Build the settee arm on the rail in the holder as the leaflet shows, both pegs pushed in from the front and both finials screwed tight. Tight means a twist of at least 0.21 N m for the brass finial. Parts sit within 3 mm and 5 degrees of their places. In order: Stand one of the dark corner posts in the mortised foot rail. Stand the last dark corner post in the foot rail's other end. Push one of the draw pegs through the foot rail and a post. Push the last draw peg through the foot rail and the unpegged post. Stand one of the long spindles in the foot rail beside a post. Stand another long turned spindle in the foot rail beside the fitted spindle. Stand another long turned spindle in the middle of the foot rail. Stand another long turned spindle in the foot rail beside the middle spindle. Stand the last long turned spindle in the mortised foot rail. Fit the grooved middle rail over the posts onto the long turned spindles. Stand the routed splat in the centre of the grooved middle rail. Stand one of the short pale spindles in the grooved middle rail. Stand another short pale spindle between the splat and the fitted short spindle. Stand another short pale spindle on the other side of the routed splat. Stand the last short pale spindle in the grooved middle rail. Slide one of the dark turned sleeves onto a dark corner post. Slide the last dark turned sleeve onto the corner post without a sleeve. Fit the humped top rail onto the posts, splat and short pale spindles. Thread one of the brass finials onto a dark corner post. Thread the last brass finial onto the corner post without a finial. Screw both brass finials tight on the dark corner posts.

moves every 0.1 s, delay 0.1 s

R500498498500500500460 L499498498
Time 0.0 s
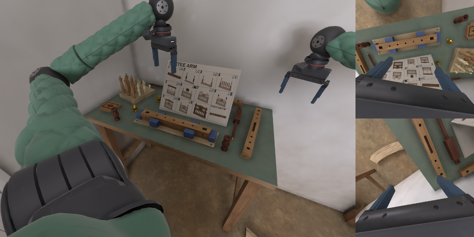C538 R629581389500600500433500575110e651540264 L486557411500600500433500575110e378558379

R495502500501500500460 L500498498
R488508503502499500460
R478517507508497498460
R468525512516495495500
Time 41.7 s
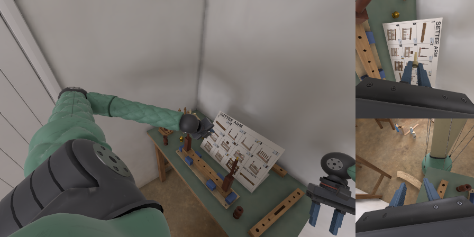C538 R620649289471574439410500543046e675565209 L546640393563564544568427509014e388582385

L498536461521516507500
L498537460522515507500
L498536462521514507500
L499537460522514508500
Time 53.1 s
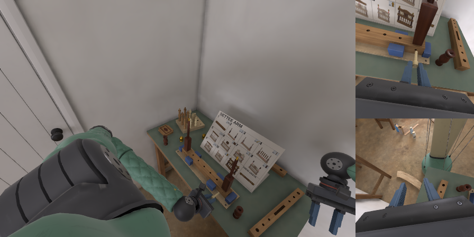C538 R620649289471574439410500543046e675565210 L544693333570555545555499416014e404626374

L508519504506500492500
L509510506503499497500
L507503504
L504500502
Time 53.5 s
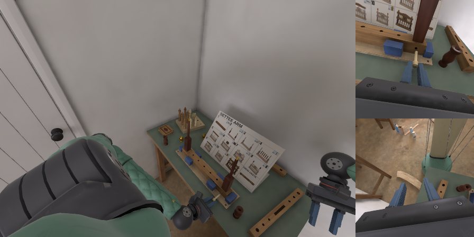C538 R620649289471574439410500543046e675565210 L547700335576543550555499417014e404634368

L501499501
L500499500
L500499500
hold
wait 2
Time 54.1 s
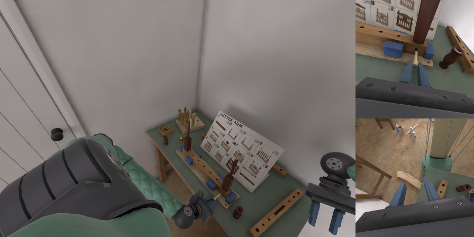C538 R620649289471574439410500543046e675565210 L547701336575543550555499417014e405634369

L503499502
L507499504500500501500
L508499505
L507498504
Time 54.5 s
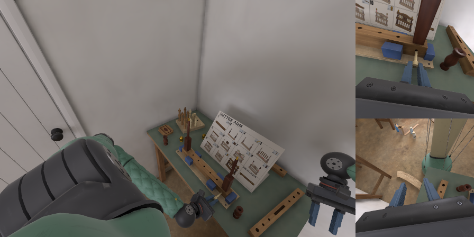C538 R620649289471574439410500543046e675565210 L549701337575544550555500417014e405634369

L504498502
L502498501
hold
hold
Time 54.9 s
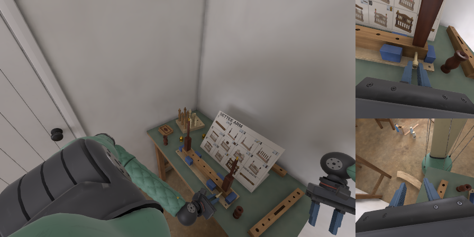C538 R620649289471574439410500543046e675565210 L551701338575544550555500417014e406634369

hold
L505499502
L510499506
L514499508
L514499509e514502506
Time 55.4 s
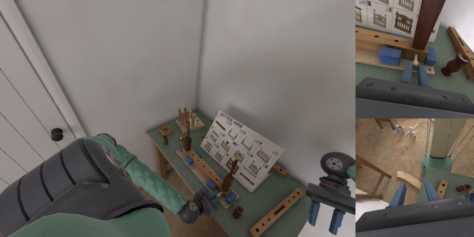C538 R620649289471574439410500543046e675565210 L554701340575544550555500417014e408635370

L513499508
L511499506
L506499504
hold
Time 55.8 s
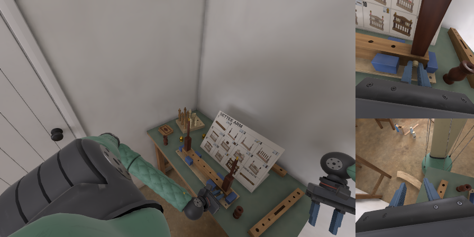C538 R620648289471574439410500543046e675565210 L558701343575544550555500417014e412635372

L502499501
hold
L502499501500500500512
hold
hold
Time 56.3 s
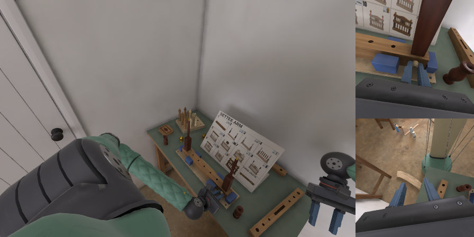C538 R620649289471574439410500543046e675565210 L558701343575544549555499417024e412635372

hold
hold
L498499498
L493499494
L487500489
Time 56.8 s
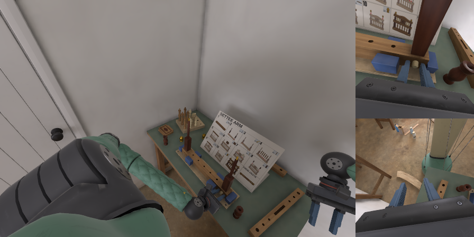C538 R620649289471574439410500543046e675565210 L558701343575544549555499417026e411635371

L485500487
L486500488
L490500492
hold
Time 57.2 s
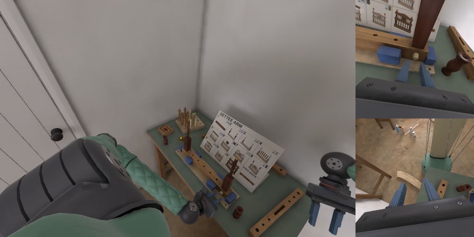C538 R620648289471574439410500543046e675565210 L552701339575544549555499417026e408635370

L499499498
L500498499500500500474
hold
hold
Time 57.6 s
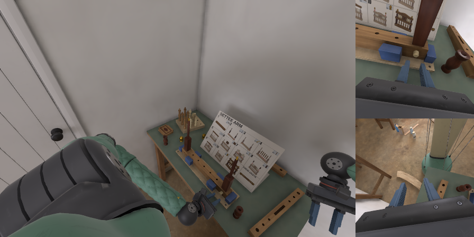C538 R620649289471574439410500543046e675565210 L551701338575544549555499417026e407635370

hold
hold
hold
L501499499
L504499501
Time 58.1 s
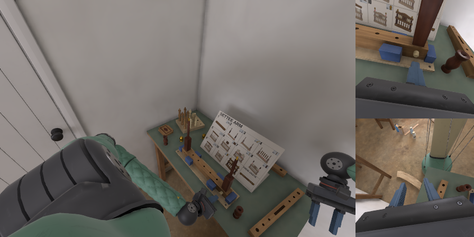C538 R620648289471574439410500543046e675565210 L551701338575544549555499417000e407635370

L507499503
L509499505
L509499506
L509498506
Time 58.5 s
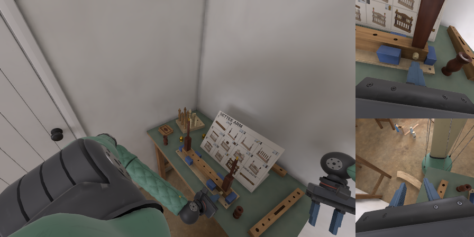C538 R620648289471574439410500543046e675565210 L554702340575544549555499417000e409635370

L507498504
L505498503
hold
hold
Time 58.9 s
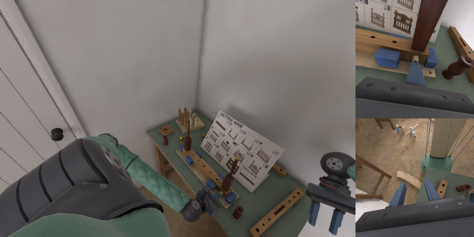C538 R620648289471574439410500543046e675565210 L556702342575545549555499417000e410636371

L501498500
L497497498
L490495493
L483493491
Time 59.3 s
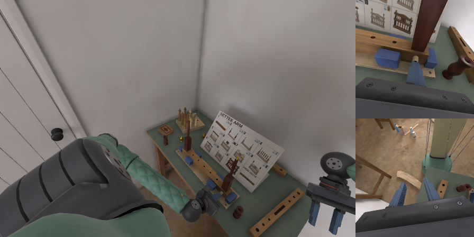C538 R620649289471574439410500543046e675565210 L555701341575544549555499417000e410635370

L483484505500499500500
L488476524498498500500e491472516
L494471539496496501500
L497470544495494502532
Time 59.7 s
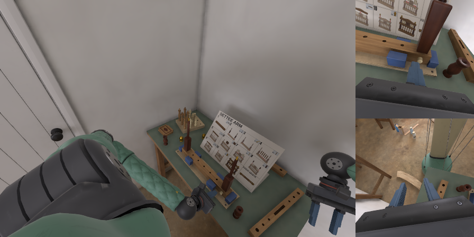C538 R620648289471574439410500543046e675565210 L549696344574545550556498417000e404628373

L498471545493492502500
L498471545492490503500
L498471545492489503500
L497471545491489503500
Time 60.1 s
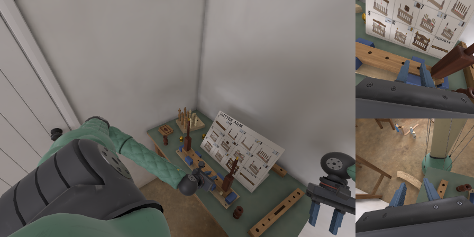C538 R620649289471574439410500543046e675565209 L548684363567553553565492425032e401614380

L497471545491488503500
L498470546492487503500
L498471544492488503500
L497470545492487503500
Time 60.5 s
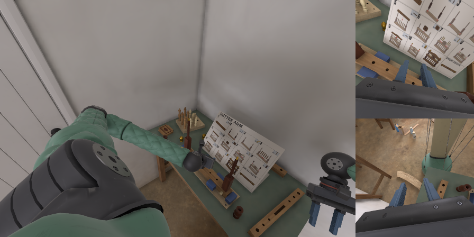C538 R620648289471574439410500543046e675565209 L548672383555562556578487438032e401603385

L497470545493487503500
L497471544494487503500
L497471546494487503500
L497473545494487503500
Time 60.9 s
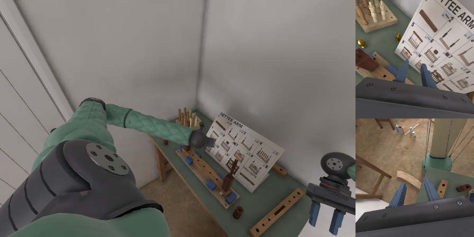C538 R620648289471574439410500543046e675565209 L546660403541570558588484456032e401595389

L497477549494485503500
L497484550494484503500
L497493552495484503500
L496502552495485503500e524508508
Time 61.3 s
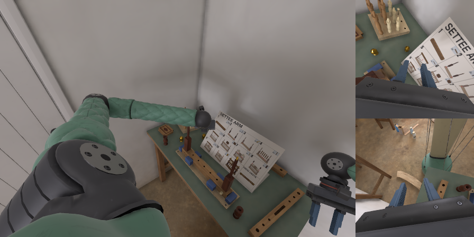C538 R620648289471574439410500543046e675565209 L545652426524578558597485480032e407593392

L496510550496485503500
L496514550497485503500
L497517549497485503500
L497516549498486503500
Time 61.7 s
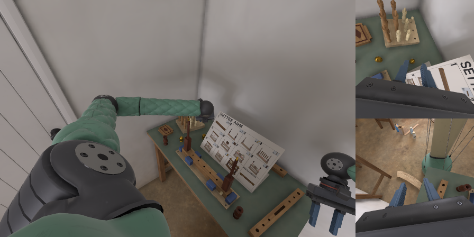C538 R620649288471574439410500543046e675565209 L544656445510582556599488499032e414596394

L497518548498486503500
L497518549499485503500
L497517548499485503500
L496517548500485503500
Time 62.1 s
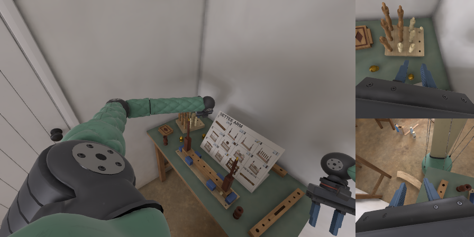C538 R620649288471574439410500543046e675565208 L543664467495585553598493521032e426602396

L497517548500486503500
L497517547500487504500
L497516548501489503500
L498516547501491502500
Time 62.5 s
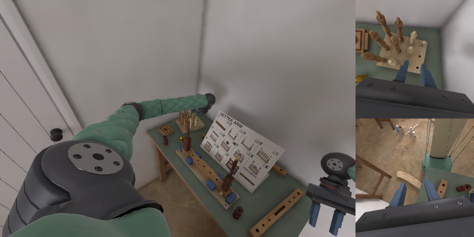C538 R619649288471574439410500543046e674565208 L541673491479585548590499543032e448608397

L498515544502494502500
L499515538502496502500
L499514523
L500512508501500500500
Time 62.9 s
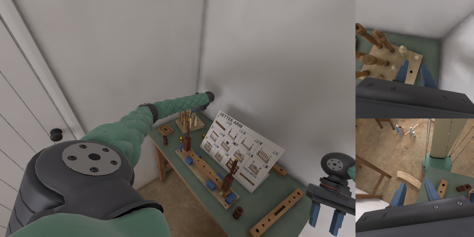C538 R619649288471574439410500543046e674565208 L540680507473584547587500550032e461609397

L499507500
hold
hold
hold
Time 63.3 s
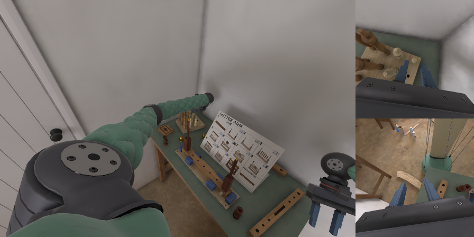C538 R619649288471574439410500543046e674565208 L540684509473584547586500550032e465610397

L499504500
L497510503501500500500
L494516507
L493516509
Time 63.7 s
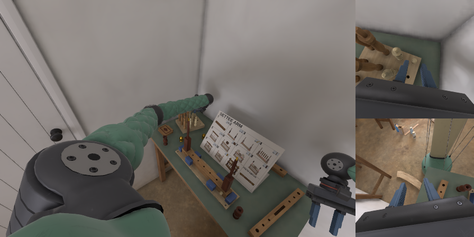C538 R619649288471574439410500543046e674565208 L540686510473584547586500550032e466611396

L494513507501501499500
L496508503
L497502501
L500498499500500500500
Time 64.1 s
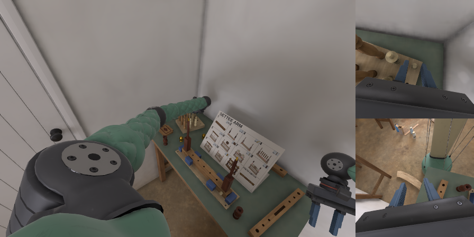C538 R619649288471574439410500543046e674565208 L537693514474584548587499550032e469613395

hold
L500497498500500500468
hold
hold
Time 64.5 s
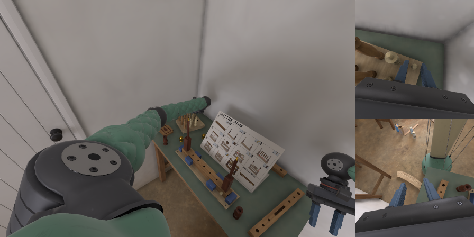C538 R619649288471574439410500543046e674565208 L538693514474584548587499550032e470613395

L499498498
hold
hold
hold
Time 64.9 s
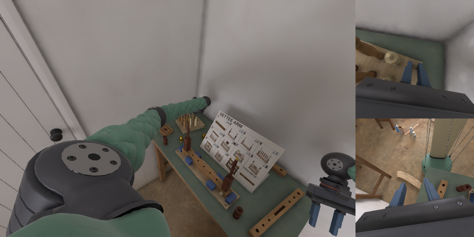C538 R619649288471574439410500543046e674565208 L538693514474584548587499550014e470613395

hold
L499494498
L499489498
L499481499
L500475498
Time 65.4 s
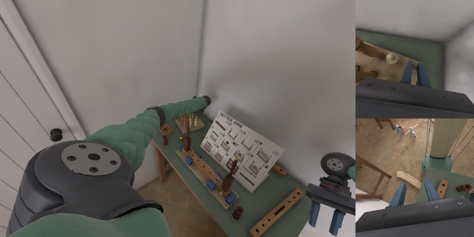C538 R619649288471574439410500543046e674565208 L538691514474584548587499549014e469612395

L499465495500499499500
L498457492501498498500e492486507
L496450491502497496500
L495446489502496493500
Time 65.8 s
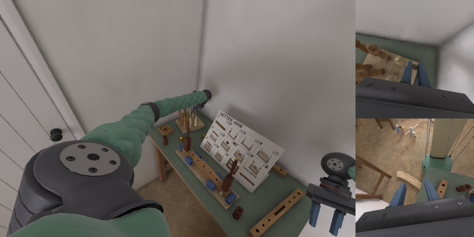C538 R619648288471574439410500543046e674565208 L537676512474583549586497551014e461607398

L493447483503493488500
L490453475504491485500
L485465466505489482500
L481477459504489481500
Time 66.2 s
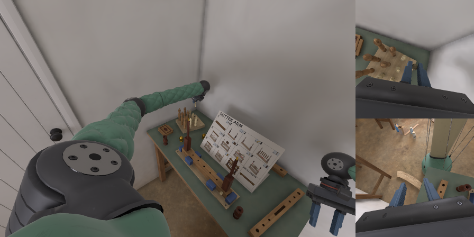C538 R619648288471574439410500543046e674565208 L534656504484584551578479559014e443602399

L478488453503489481500
L477495451502489482500
L477498450501490482500
L477499450501490482500
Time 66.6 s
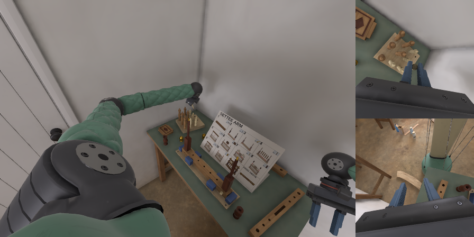C538 R620648288471574439410500543046e675565208 L525652486498584554559457568014e418599394

L477499449500490482500
L477499449500490482500
L477498450499491482500
L476498450498491482500
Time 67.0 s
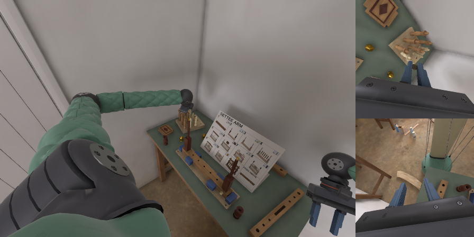C538 R620648288471574439410500543046e675565208 L516652465512582556536444574014e396589387

L476498449497491482500
L476499449497491482500
L477499450497491483500
L476498449496491482500
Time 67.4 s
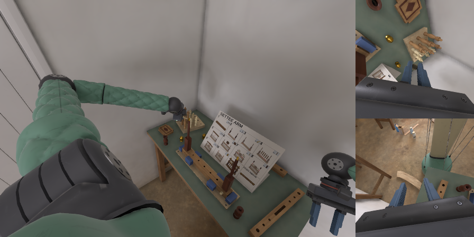C538 R620648288471574439410500543046e675565208 L507652445525579556511440579014e380566381

L476498449495491482500
L476498449495492482500e489454487
L476498448495492482500
L477500450494492482500
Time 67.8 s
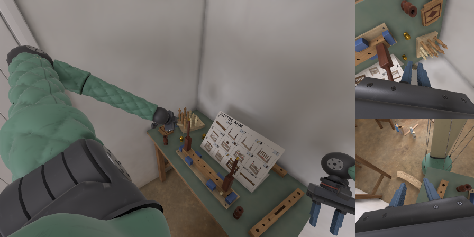C538 R620648289471574439410500543046e675565209 L497651424538574555486446583014e374540376

L480508452493492481500
L484518456492492480500
L491531464490492478500
L499541476490492479500
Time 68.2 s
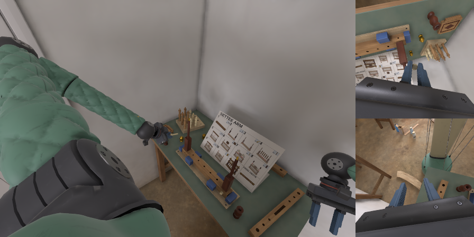C538 R620648289471574439410500543046e675565209 L489657406552567553462462584014e369532370

L505548487490493481500
L509551493491494483500
L510552496492495486500
L510552495493496488500
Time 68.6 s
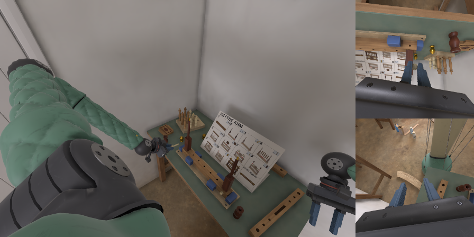C538 R620648289471574439410500543046e675565209 L492677401564559550447487584014e370549373

L509549496495497491500
L508544496496498494500
L510530501
L512518505499499499500
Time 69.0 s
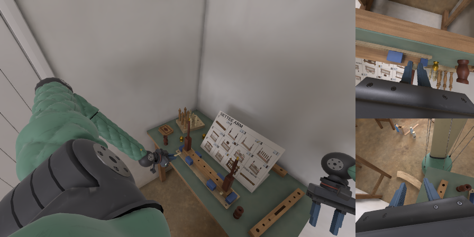C538 R620648289471574439410500543046e675565209 L496698400569555548443499582014e377568379

L511506506
L508500504
L504498502
hold
